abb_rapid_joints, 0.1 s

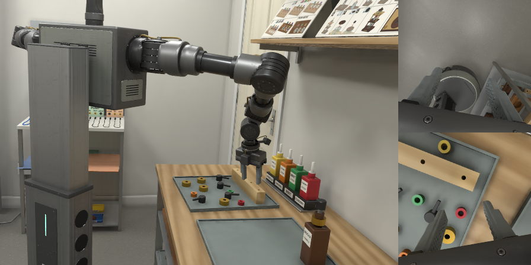R joints 85 87 -124 115 -43 -23 -57, 331 -543 115, 20 -5 -98, -23 -97 1, 56. L joints 102 69 -115 109 -76 0 -6, 426 484 234, 0 0 -100, 70 -71 0, 68. Torso joints 870. Base. Camera -993 -974 598, 87 44 -22, 47 -88 7
T_ROB_R: MoveAbsJ [85.0,86.6,-124.3,115.0,-43.4,-23.0,-56.7], vmax, fine, tool0;
T_ROB_R: g_MoveTo 55.6;
T_ROB_L: MoveAbsJ [102.2,68.8,-114.9,109.1,-75.7,-0.4,-6.3], vmax, fine, tool0;
T_ROB_L: g_MoveTo 67.5;
Set_torso [870.0];
Set_base [0.0,0.0,0.0];

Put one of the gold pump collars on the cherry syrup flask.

T_ROB_R: MoveAbsJ [81.0,81.5,-125.9,118.8,-45.0,-23.3,-64.0], vmax, fine, tool0;
T_ROB_L: MoveAbsJ [102.1,68.7,-114.9,109.0,-75.6,-0.4,-6.4], vmax, fine, tool0;
